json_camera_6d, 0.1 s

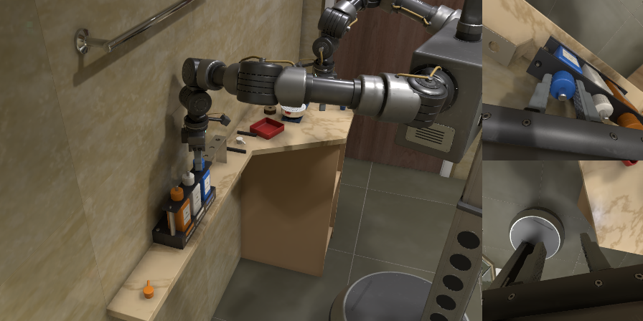R 274 -199 1633, 0 84 55, -12 -54 83, 52. L -127 6 1408, 0 84 55, 5 55 -84, 33. Base. Camera 1743, 0 -84 -55
{"right": {"position": [0.274, -0.199, 1.633], "rotation": [-0.993, 0.065, -0.101, -0.120, -0.544, 0.830], "gripper": 0.052}, "left": {"position": [-0.127, 0.006, 1.408], "rotation": [0.999, -0.025, 0.046, 0.052, 0.547, -0.836], "gripper": 0.033}, "base": [0.000, 0.000, 0.000]}

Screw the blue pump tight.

{"right": {"position": [0.274, -0.198, 1.633], "rotation": [-0.993, 0.065, -0.101, -0.120, -0.544, 0.830], "gripper": 0.052}, "left": {"position": [-0.127, 0.006, 1.408], "rotation": [0.903, 0.239, -0.356, -0.429, 0.494, -0.756], "gripper": 0.027}, "base": [0.000, 0.000, 0.000]}
